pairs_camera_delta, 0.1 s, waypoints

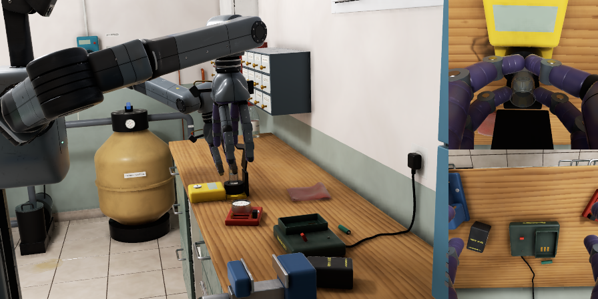R 19 -5 1253, 5 97 23, -18 -22 96, 151, tips 22 -87 176, 22 87 176, -22 87 176, -22 -87 176. L 9 68 1801, 27 93 26, -15 -22 96, 0, tips 22 10 173, 22 -8 171, -22 -22 176, -22 23 176. Camera 578, -5 -97 -23

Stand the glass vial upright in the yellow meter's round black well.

R: position x=+0 y=+0 z=+0 | L: position x=+0 y=+5 z=+1 rotation rx=+0.0 ry=-0.2 rz=-0.3 thumb thumb_x=+0 thumb_y=-1 thumb_z=-1 index index_x=+0 index_y=+1 index_z=+0 middle middle_x=+0 middle_y=+17 middle_z=-6 ring ring_x=+0 ring_y=-17 ring_z=-6
